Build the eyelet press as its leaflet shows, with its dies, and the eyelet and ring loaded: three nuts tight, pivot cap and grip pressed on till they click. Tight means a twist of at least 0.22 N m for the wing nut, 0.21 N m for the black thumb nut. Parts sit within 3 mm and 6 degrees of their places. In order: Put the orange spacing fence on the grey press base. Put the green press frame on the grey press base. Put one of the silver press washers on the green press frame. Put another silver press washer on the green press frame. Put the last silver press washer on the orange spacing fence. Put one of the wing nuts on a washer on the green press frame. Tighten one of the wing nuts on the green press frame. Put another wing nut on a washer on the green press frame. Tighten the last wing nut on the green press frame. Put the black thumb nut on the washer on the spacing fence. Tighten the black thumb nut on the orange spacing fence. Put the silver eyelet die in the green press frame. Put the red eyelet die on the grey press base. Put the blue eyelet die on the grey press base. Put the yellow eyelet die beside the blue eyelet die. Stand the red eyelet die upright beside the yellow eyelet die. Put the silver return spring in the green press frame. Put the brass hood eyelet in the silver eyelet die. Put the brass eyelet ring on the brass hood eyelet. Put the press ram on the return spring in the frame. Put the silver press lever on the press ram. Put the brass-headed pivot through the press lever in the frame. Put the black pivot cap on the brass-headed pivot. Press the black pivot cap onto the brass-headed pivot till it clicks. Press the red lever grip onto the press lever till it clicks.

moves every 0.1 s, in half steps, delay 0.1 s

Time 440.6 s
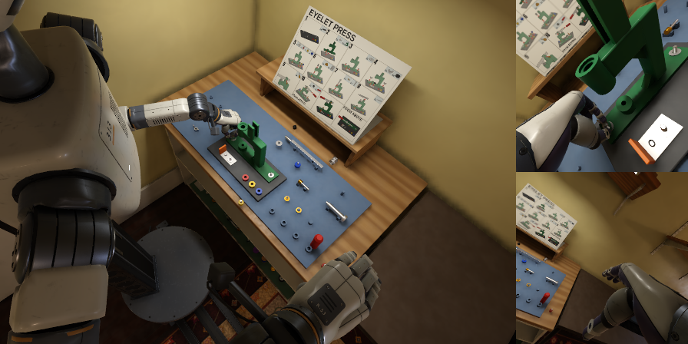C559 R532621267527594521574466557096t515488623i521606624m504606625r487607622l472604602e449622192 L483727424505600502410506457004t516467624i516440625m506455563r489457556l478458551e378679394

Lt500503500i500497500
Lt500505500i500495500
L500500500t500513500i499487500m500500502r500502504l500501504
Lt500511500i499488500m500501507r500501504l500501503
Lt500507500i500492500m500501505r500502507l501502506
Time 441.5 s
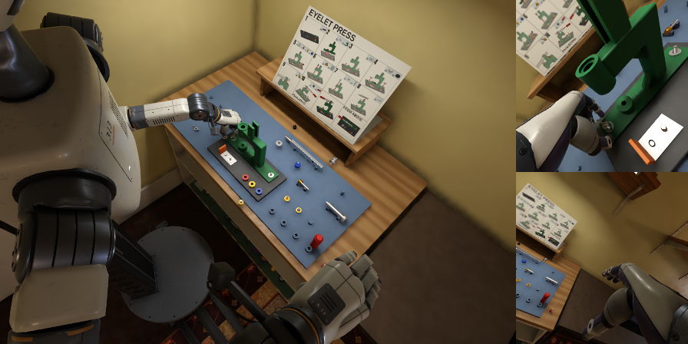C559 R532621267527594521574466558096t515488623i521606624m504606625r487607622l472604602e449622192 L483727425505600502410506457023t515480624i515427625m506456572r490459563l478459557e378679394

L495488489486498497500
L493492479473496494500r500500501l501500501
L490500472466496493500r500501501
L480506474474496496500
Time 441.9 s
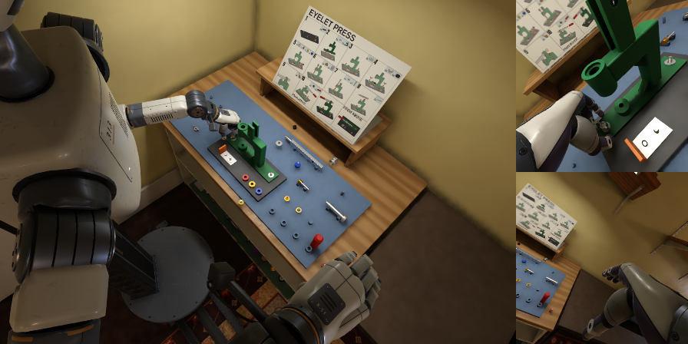C559 R532621267527594521574466558096t515488623i521606624m504606625r487607622l472604602e449622192 L482725421508599490411503455023t515480624i515427625m506456574r490459565l478460559e377678395

L472502479488498498500r500501501l500501501
L467500488
L464500498
L469500513
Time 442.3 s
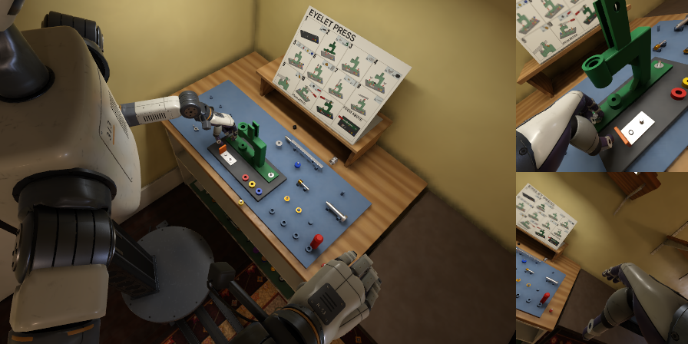C559 R532621267527594521574466557096t515488623i521606624m504606625r487607622l472604602e449622192 L477726417510598482411500454023t515480624i515426625m506456574r490460566l478461560e371676394

L473502524
L485502532i499504499
L494502537
L509502535i499504499
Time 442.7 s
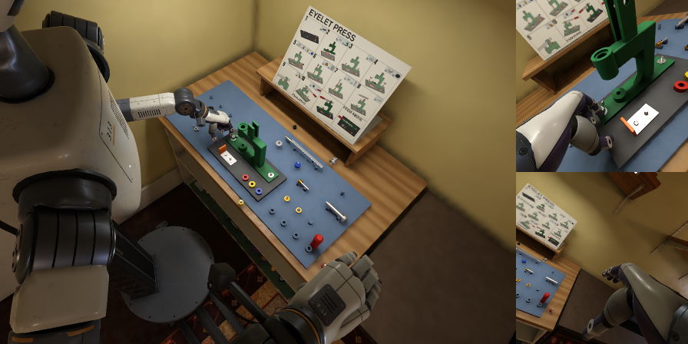C559 R532621267527594521574466557096t515488623i521606624m504606625r487607622l472604602e449622192 L473726421510598482411501454023t515480624i516427625m506456574r490460566l478461560e367674397

L521502530i499500500
L532502519i499498501
L535502505i498495501
L534502488i498494501
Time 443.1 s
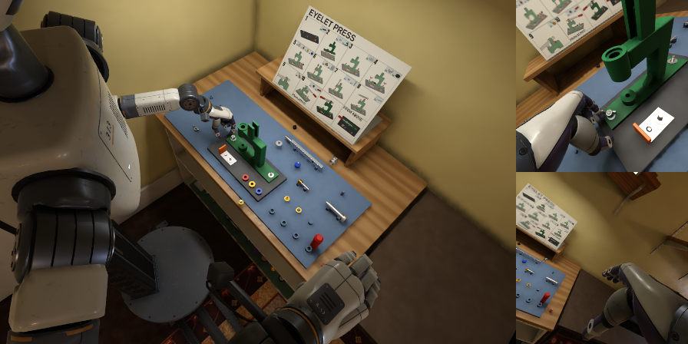C559 R532621268527594521574466558096t515488623i521606624m504606625r487607622l472604602e449622192 L477726426510598482411501454020t515480624i515432625m506456574r490460566l478461560e370674401

L527502477i499494501
L515500470i500495501
L505500465
L491500465
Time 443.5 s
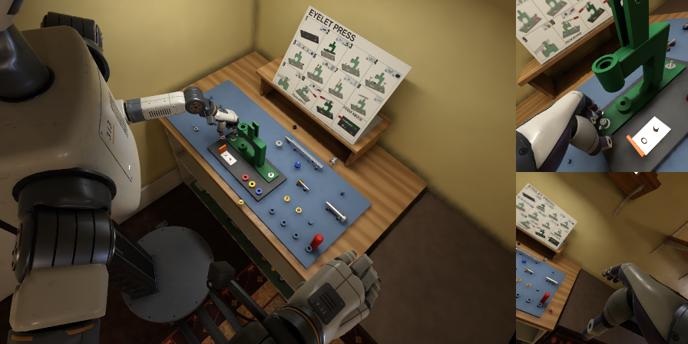C559 R532621268527594521574466558096t515488623i521606624m504606625r487607622l472604602e449622192 L481726422510598482412500453024t515480624i514425626m506456574r490460566l478461560e375677399

L479500470
L469500483i501503499
L464502496i502506499
L465502510i502508499
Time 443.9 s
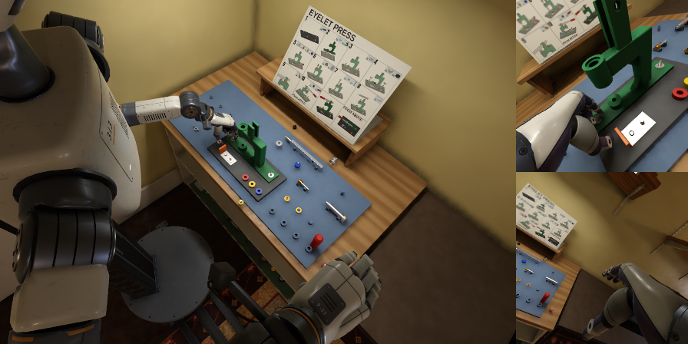C559 R532621268527594521574466558096t515488623i521606624m504606625r487607622l472604602e449622192 L478726418510598482411501454026t515480624i514420626m506456574r490460566l478461560e371676395

L472502521i501510499
L483502531i500509499
L494502537i499507499
L507502536
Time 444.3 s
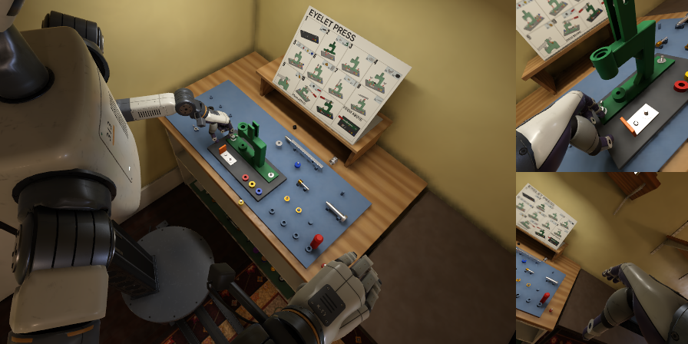C559 R532621267527594521574466557096t515488623i521606624m504606625r487607622l472604602e449622192 L473726420510598482411501454022t515480624i517429625m506456574r490460566l478461560e367674397

L520502531i498499500
L531502517i498496501
L535502505i498494501
L533500490i498493501
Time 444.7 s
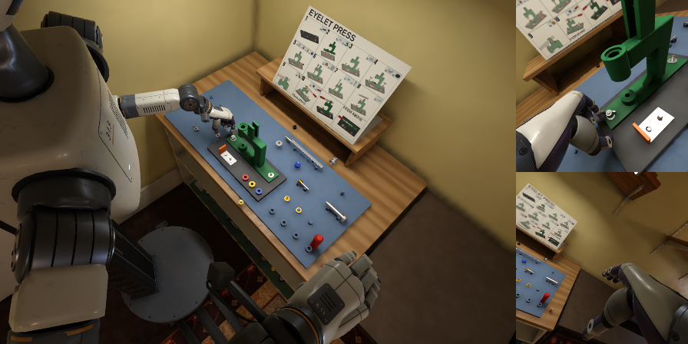C559 R532621268527594521574466558096t515488623i521606624m504606625r487607622l472604602e449622192 L477726426510598482411501454019t515479624i515434624m506456574r490460566l478461560e370674402

L526500480i499492501
L516500482i499493501
L509500490i500494501
hold
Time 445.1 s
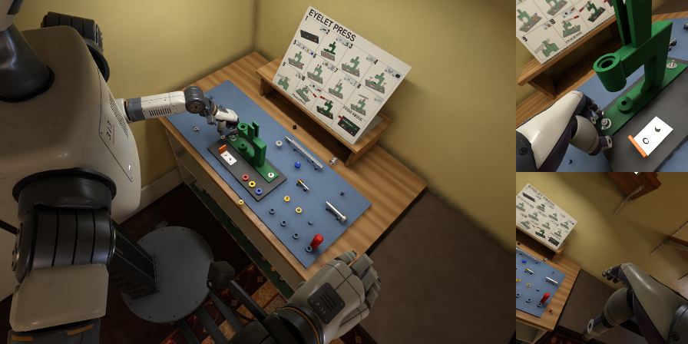C559 R532621268527594521574466558096t515488623i521606624m504606625r487607622l472604602e449622192 L481726424510598482411500453023t515479624i514426625m506456574r490460566l478461560e375676400

hold
Li501500500
Li501501500
L501500491i501502500
